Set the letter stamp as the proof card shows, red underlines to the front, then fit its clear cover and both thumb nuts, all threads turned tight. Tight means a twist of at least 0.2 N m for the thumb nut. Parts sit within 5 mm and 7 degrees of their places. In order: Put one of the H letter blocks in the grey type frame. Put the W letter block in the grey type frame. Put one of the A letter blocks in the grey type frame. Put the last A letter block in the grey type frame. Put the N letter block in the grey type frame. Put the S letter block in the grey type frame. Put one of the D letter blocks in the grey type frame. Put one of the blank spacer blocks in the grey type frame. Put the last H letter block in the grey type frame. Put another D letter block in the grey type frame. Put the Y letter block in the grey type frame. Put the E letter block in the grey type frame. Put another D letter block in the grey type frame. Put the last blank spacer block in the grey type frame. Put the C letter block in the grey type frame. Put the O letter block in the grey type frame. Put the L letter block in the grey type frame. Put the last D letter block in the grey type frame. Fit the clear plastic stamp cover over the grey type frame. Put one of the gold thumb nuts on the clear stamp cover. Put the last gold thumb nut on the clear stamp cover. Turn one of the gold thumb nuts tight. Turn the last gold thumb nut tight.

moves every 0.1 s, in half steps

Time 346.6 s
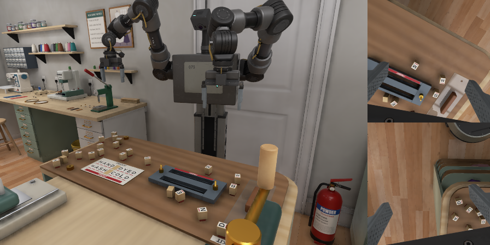C518 R397540572500600500595500470110e453451544 L528550448500600500595500470110e581472483

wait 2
R500500502
R499502506502500500500
R498502512504502499500
R494502517504502499500e488512485
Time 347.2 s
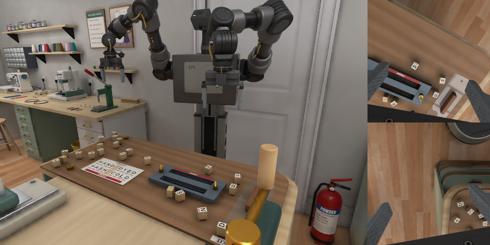C518 R397541574500600502595500470110e453451543 L528550448500600500595500470110e581472483

R494502519506502499500e486516482
R493504523508502499500e483520478
R493504527510502501500e483520480
R492502533510502501500e479526475
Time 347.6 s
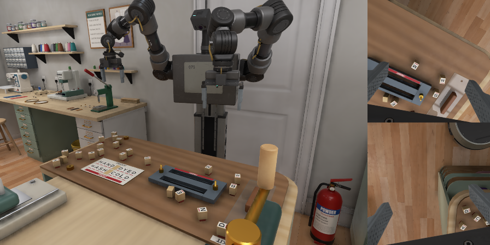C518 R396541579500600507595502468110e449455540 L528550448500600500595500470110e581472483

R493500537512502500500e474530473
R491500541514502500500e472534469
R492498545516502500500e470538470
R492496549518504500500e468544468
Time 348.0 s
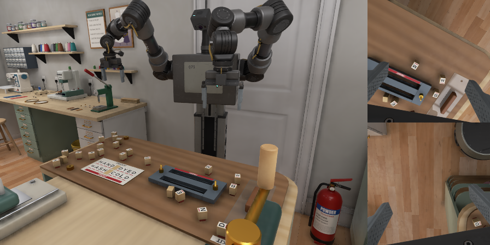C518 R394541588500599517594505467110e444461534 L528550448500600500595500470110e581472483

R495492551520504501500e467550466
R495486553522502501500e465554464
R497482557524502501500e463560464
R497478557526502501500e461566467
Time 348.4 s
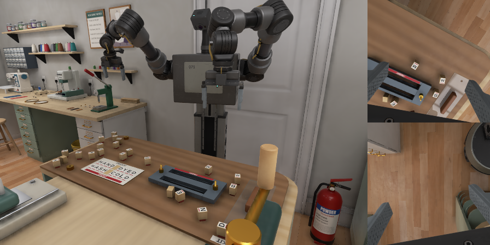C518 R393538599500595532594511467110e437472527 L529550448500600500595500470110e581472483

R499472557528502500500e461572467
R503464556530502500500e462576469
R507456554533502502500e460584471
R508450547536500501500e462592473
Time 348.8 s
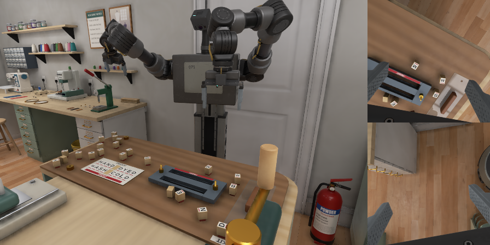C518 R394532608500587549593518468110e429487521 L528550448500600500595500470110e581472483

R509444541538500499500e461596477
R513436535540500499500e459602481
R515432524542498499500e460606489
R518426514546498498500e465612492
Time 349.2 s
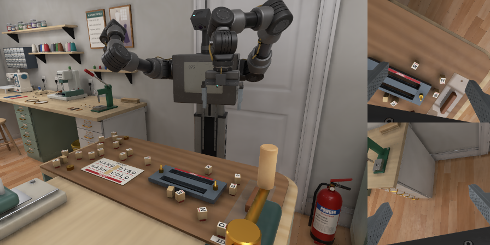C518 R397517616500567574594526477110e421506517 L528550448500600500595500470110e581472483

R520422501548498498500e466614500
R523422487550498498500e465618509
R525424473554496495500e468622516
R525428458556496493500e471626526
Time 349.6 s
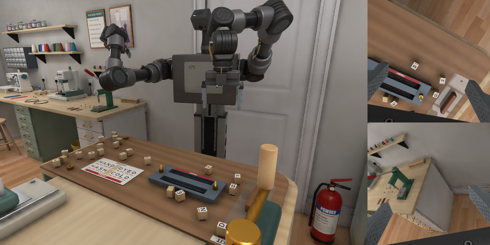C518 R401501612499536593595530490110e414530519 L528550448500600500595500470110e581472483

R527434442557496491500e472624536
R529442428559498490500e476626546
R536450417562502496500e471624560
R549462415562510510500e454614585
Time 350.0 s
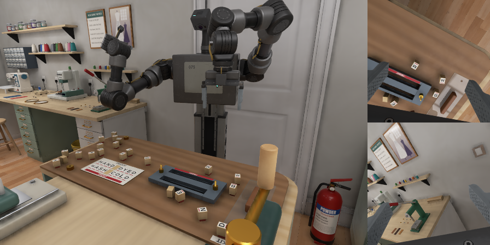C518 R408490596499495600596528503110e409555528 L529550448500600500595500470110e581472483

R564474431557520535500e431586608
R573486454548526558500e415552622
R575496472542524573500e411520624
R572506477542520577500e417502626
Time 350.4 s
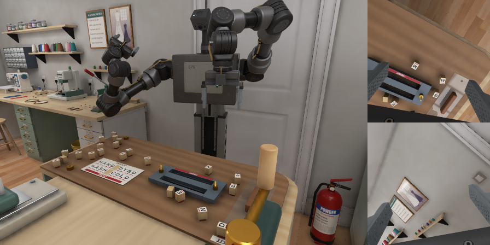C518 R422488587523466591578562504110e395568550 L528550448500600500595500470110e581472483

R569516471547516581500e420488631
R562524468550512578500e428472630
R556526463552510572500e434452626
R545522456552514562500e441430619
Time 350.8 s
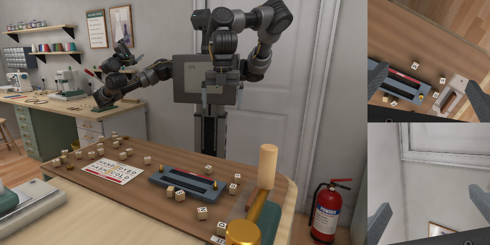C518 R434493579550454574540587527110e381564576 L528550448500600500595500470110e581472483

R536518449551518554500e448414610
R523520447550524546500e458404608
R509526448548530540500e470402609
R494536454547536534500e481404617
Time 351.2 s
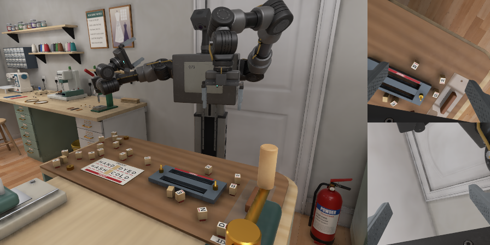C518 R437498568575452545521582553110e372546598 L529550448500600500595500470110e581472483

R481544464548538530500e495410620
R468550474548540526500e508416622
R460552473549540520500e516428611
R469550446550532512500e517462570
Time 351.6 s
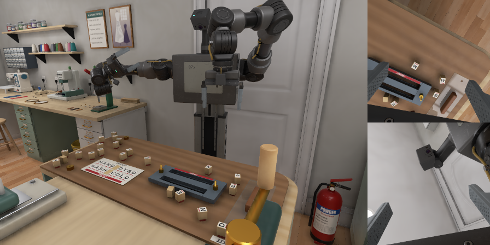C518 R432507563589456510525566571110e373529622 L528550448500600500595500470110e581472483

R490544407549518504500
R515540379544508500500
R534542373539502503500
R549544377536500510500e487518429
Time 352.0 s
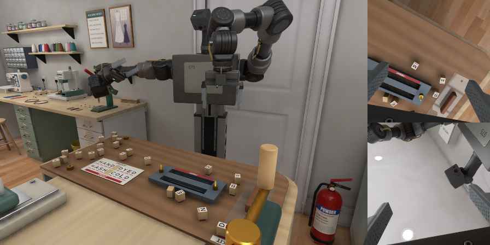C518 R434517539590459488530540587110e372531618 L528550448500600500595500470110e581472483

R558550386534500516500e490504423
R563556397533500522500e492492424
R564568405532502530500e495484428
R561574413531502534500e497480430
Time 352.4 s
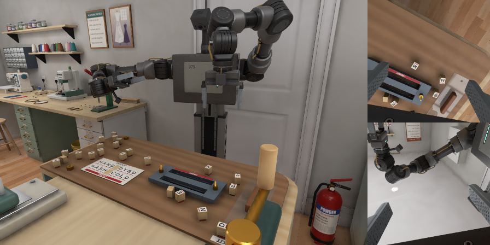C518 R445529518595477480525523594110e370531603 L528550448500600500595500470110e581472483

R557578426527502541500e499474434
R550582437526500545500e503470433
R540584450522500548500e506460437
R529586460519500550500e508454438
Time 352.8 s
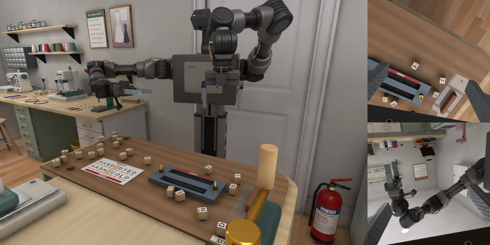C518 R454546506597509479520513597110e371525589 L528550448500600500595500470110e581472483

R514584468517500552500e511450444
R497580476515500555500
R484576484513500557500
R471568492513500555500
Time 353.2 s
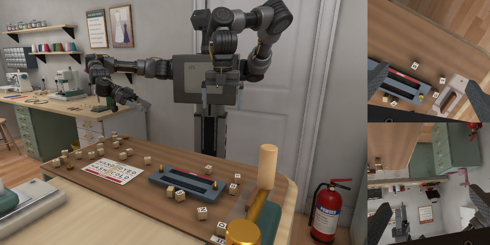C518 R453562501587546482515510598110e373516579 L528550448500600500595500470110e581472483

R459560497511500553500
R448550501511500553500
R442540503509498553500
R434532507509498551500e523436475
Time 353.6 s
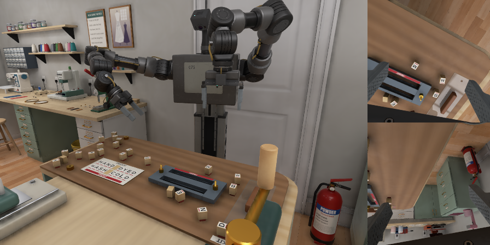C518 R442572502565575486512508599110e376506573 L528550448500600500595500470110e581472483

R433522509508498547500e523442477
R429512511508498545500
R431504513508498543500
R429498513507500541500
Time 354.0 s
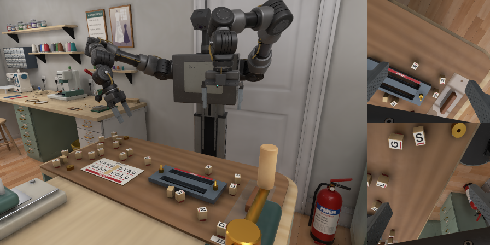C518 R427574504539592491509506599110e380495569 L528550448500600500595500470110e581472483

R435492514509500537500
R439486514508500533500
R445484515506498531500
R449484515506500528500
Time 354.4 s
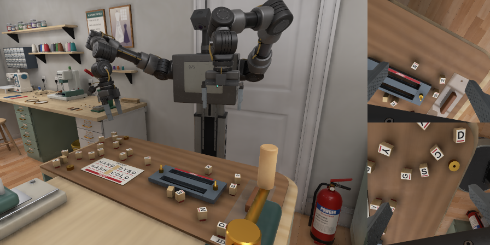C518 R415572507517599496508503600110e384488568 L528550448500600500595500470110e581472483

R455484514505500524500
R463482511505500520500
R469484510504500518500
R477486507504500514500
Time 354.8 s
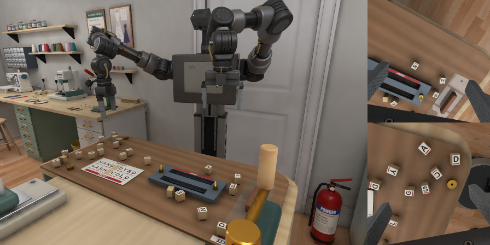C518 R407568510503600499508501600110e387483568 L528550448500600500595500470110e581472483

R483490506503500510500
R490494503
R496498502500500502500
hold
R500500500
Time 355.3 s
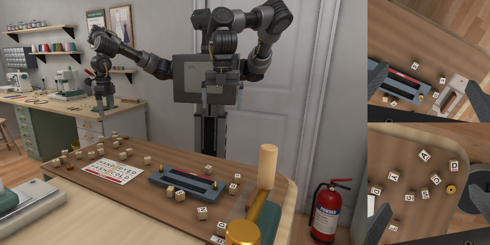C518 R405567510500600500508500600110e388482567 L528550448500600500595500470110e581472483

hold
hold
B500500502
B500500509
B500500521
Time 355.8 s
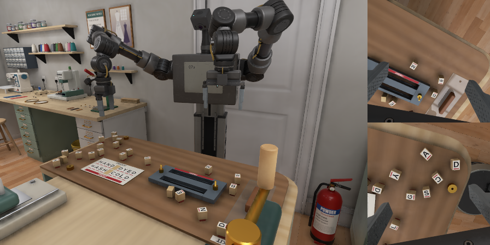C518 R406568508500600500506500600110e388482566 L530550448500600500596500471110e582472483

L504500499 B500500534
R506498497 B500500546
L506500499 B500500556
R504498498 L504500499 B500500565
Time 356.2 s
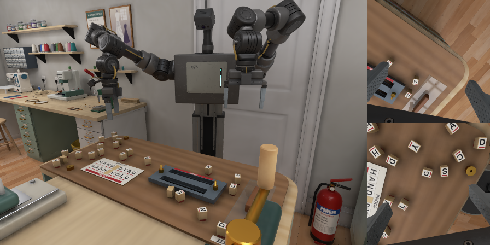C518 R418567494500600500495500600110e393482549 L548550449500600500598500482110e595472490

B500500572
R502500500 L502500502 B500500578
B500500580
B500500582
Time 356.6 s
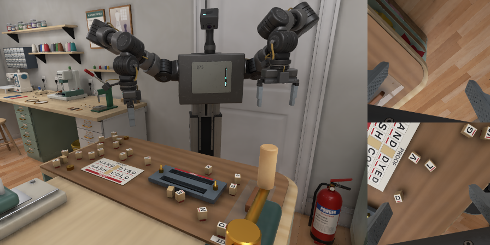C518 R446568469500600500471500596110e406482520 L583550457500600500600500507110e617472506

B500500583
B500500578
B500500572
B500500565
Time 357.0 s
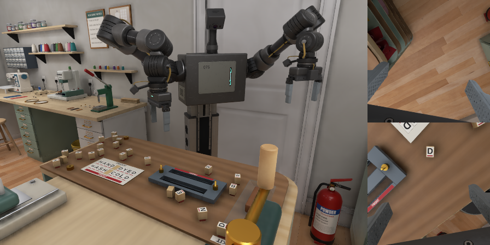C518 R476567454500600500451500587110e427482493 L613550472500600500596500528110e635472527

L498498500 B500500557
R498500500 B500500546
R496500501 B500500535
L496500499 B500500521
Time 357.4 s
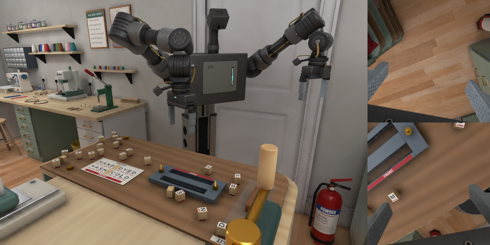C518 R494567448500600500440500580110e442482480 L627550483500600500592500540110e644472542

R496500501 B501500509
R494500501 B507500502
B519500500
B534500500
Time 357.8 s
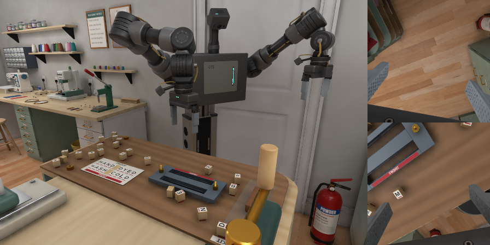C518 R496567444500600500439501580110e445482475 L629549480500600499591500541110e646472541

B546500500
B556500500
B562500501
B565500501
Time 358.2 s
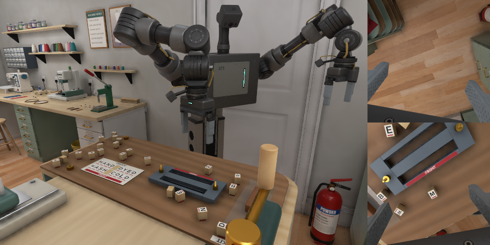C518 R507568422500600500439500580110e454482455 L640550458500600500591500541110e654472521

L498498500 B563500501
B559500501
B549500501
B539500500
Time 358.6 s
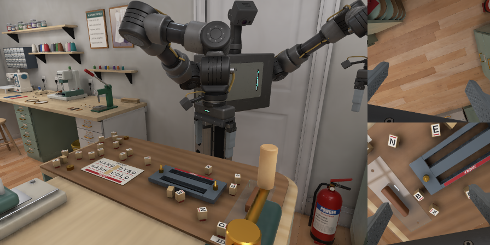C518 R517568400500600501439499579110e464482433 L650550436500600500591500541110e664472499

B525500500
B512500499
B502500493
B499500481
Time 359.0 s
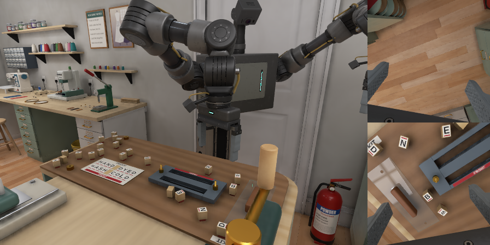C518 R517567397500600500440500580110e466482428 L650550432500600500592500540110e667472493

B499500466
R496502499 L496500497 B500500453
L495502493 B500500442
R496502499 B500500433
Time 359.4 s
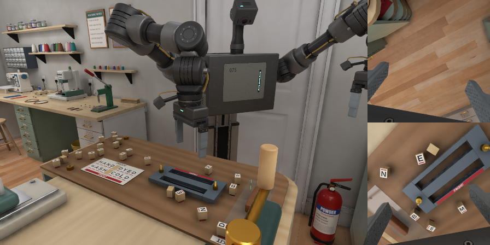C518 R496568404500600500452500588110e452482440 L633550419500600500596500527110e659472479

R496498502 B500500427
L499498504 B500500421
B500500420
B500500420
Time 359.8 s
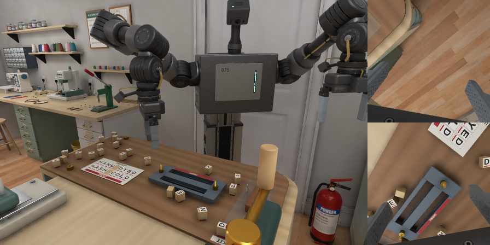C518 R466567421500600500472500596110e431482465 L603550406500600500600500505110e642472458

B500500425
B500500431
B500500440
B500500452
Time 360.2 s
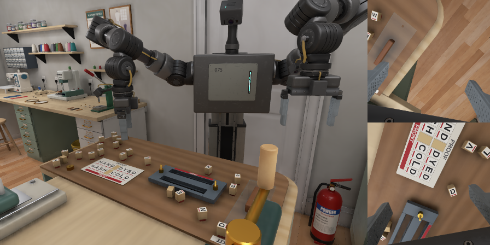C518 R446568438500600500489500599110e418482491 L578550400500600500599500488110e623472443

L504500499 B500500464
R504500498 L506500499 B500500478
hold
R506500497 L506500499
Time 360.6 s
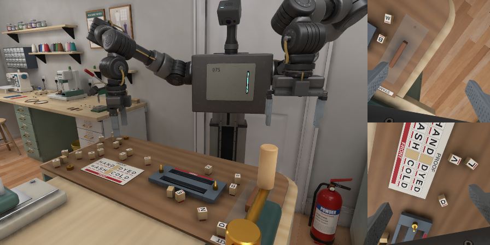C518 R438568446500600500496500600110e414482501 L568550398500600500598500481110e616472438

R504498498
hold
hold
hold
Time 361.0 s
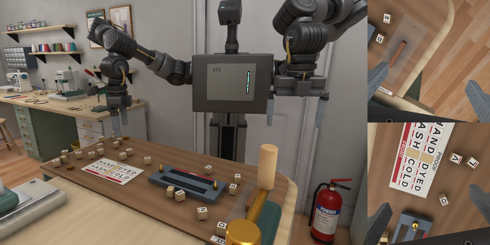C518 R439567446500600500496500600110e415482500 L568550398500600500598500481110e616472438

R484506502500506500460 L497510504500510500460
R466512502500516500460 L495522507500524500460
R432524505500530500460 L490540513500546500460
R402532507500542500500 L482554520500566500460
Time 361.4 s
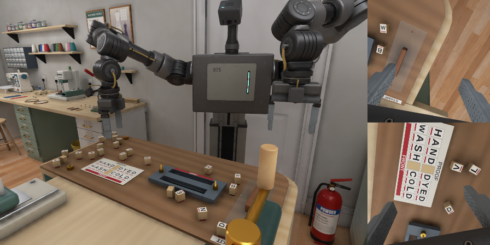C518 R429571446500600500511500599089e412485502 L567556400500600500591500459083e616474437

R380540509500550500460e467538528 L479564525500580500460
R372542511500554500460e471536526 L479566527500586500460
R370544511500554502462 L479566527500586500500
R370546509500554502500 L479568527500586500500e481516490
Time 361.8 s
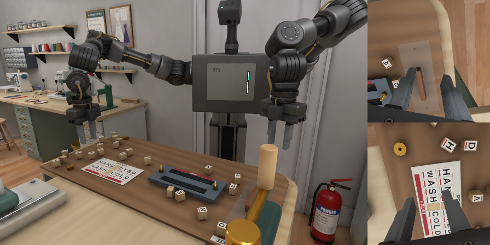C518 R404579448501600500546499589032e406493507 L562569406500600500552500415036e615478434

R370548507498556502500e480554501 L479568525500586500500e477516491
R368552509498556502500 L479568525500586500500e474520489
R380554509500550502500e491556481 L481568525500578500500e476526487
R400552507500542502500e498554470 L483566522500568500500
